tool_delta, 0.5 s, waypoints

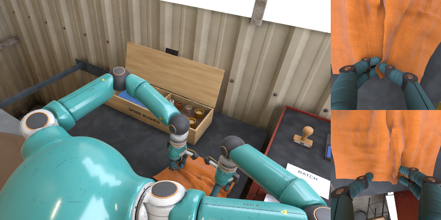R 212 759 491, 0 100 1, 64 0 77, 52, tips 0 -35 145, 12 34 147, -12 35 147. L 61 773 604, 1 100 0, -56 0 -83, 0, tips 0 -6 141, 12 -19 145, -12 -21 145. Base. Camera 789, 1 62 78, 100 -2 0

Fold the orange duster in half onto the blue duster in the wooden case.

R502500507500500507499t500499500i500500501m500499500 L500501504499500500500t500496498i500506499m500504499 B500500500
